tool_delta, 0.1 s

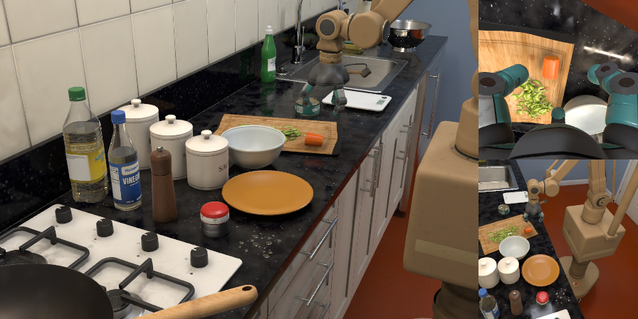R 243 485 1395, -1 100 1, -58 0 -82, 81, tips 0 -51 119, 44 25 119, -44 25 119. Camera 635, 0 43 90, 100 1 0

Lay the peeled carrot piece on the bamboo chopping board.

R506499495500500500517t500490500i509505500m491505500
